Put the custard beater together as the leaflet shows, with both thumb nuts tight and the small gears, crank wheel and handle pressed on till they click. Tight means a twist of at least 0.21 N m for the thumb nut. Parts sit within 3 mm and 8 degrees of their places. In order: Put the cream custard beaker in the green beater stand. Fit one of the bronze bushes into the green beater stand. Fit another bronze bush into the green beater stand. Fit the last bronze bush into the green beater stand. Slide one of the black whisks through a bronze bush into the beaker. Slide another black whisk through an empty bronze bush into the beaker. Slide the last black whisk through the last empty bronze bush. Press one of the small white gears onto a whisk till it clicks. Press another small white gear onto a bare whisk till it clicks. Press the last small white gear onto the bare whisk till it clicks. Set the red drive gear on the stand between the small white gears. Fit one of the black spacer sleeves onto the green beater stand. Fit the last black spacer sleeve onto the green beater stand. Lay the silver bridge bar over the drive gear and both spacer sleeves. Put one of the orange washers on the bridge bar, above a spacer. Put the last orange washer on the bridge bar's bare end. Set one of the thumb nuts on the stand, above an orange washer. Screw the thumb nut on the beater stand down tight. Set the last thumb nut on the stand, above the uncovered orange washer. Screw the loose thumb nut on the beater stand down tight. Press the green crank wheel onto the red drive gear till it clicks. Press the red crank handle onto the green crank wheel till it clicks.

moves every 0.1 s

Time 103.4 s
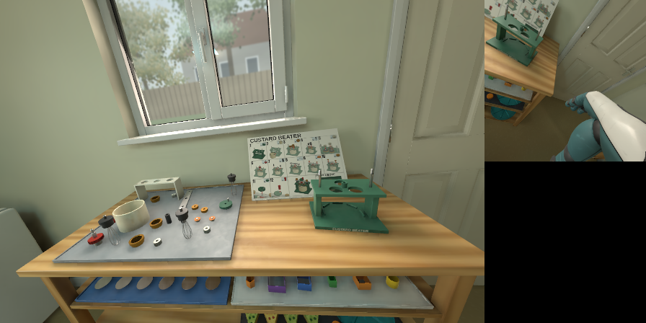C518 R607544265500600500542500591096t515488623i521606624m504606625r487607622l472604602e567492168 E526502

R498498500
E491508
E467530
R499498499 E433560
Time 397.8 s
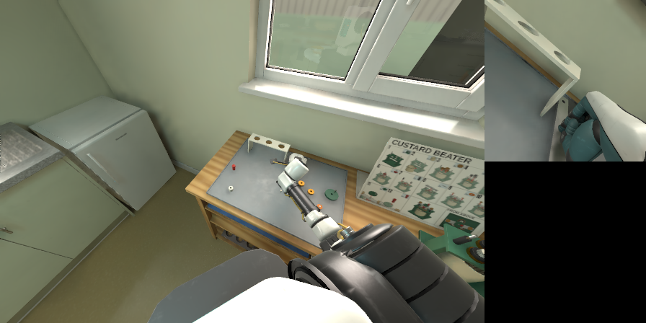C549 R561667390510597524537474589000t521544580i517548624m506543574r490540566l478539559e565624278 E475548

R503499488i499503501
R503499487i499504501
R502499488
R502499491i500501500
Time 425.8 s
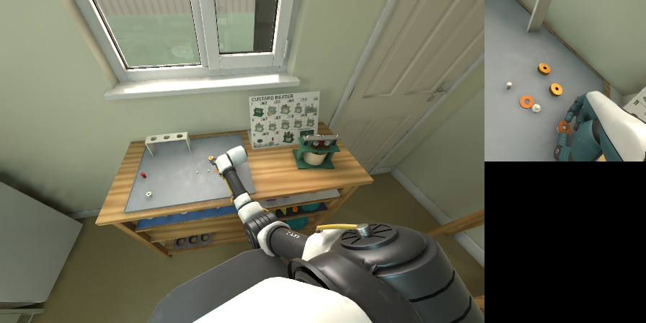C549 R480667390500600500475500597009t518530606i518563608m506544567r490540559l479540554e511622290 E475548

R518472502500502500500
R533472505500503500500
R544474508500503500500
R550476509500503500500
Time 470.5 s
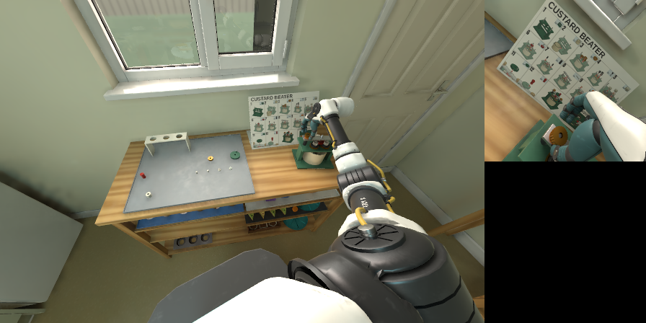C549 R576628412500600500475500597045t515514625i523574625m506574626r490541566l479539559e575593311 E475548

R492498499t505510499
R492498501t504511499
R491498502t503512499
R492497503
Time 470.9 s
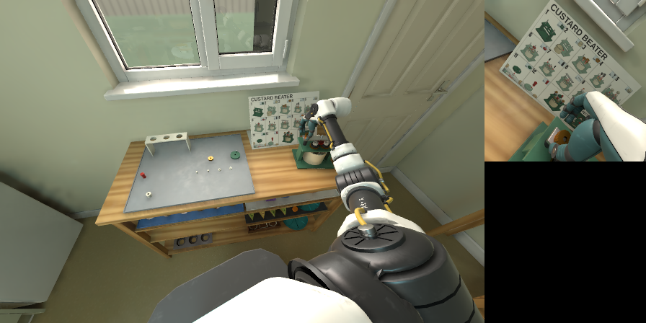C549 R573628413500600499475501597043t519516625i523574625m506574626r490541566l479539559e574594311 E475548

R493497504t500513498
R495498505t498512498
R496498505t496510498
R498498505t495508498
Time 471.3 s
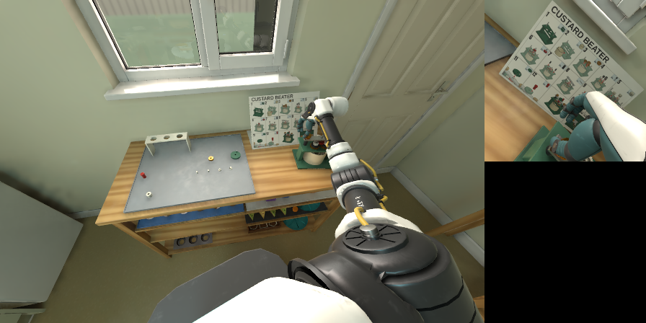C549 R572628414500600500475500597035t521524624i523574625m506574626r490541566l479539559e572594313 E475548

R499497505t493505499
R500497505t493502499
R502498505t493500500
R503498505t493498500
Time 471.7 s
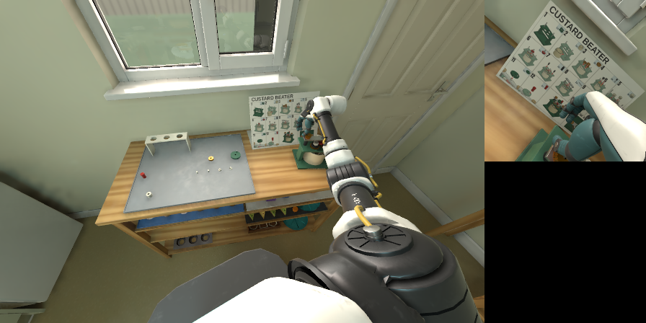C549 R571628417500600500475500597032t519527623i523574625m506574626r490541566l479539559e569594315 E475548

R504498504t492496500
R505498503t492495500
R507498502t492493501
R508498501t492492501
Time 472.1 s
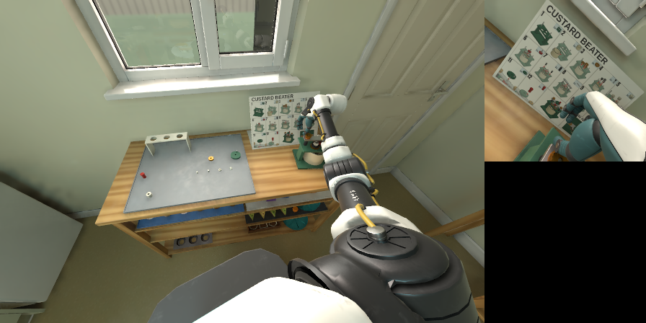C549 R572628419500600500475500597032t516527623i523574625m506574626r490541566l479539559e567592317 E475548

R509498499t492491501
R509499498t492489501
R510499496t493487501
R509500495t495486501
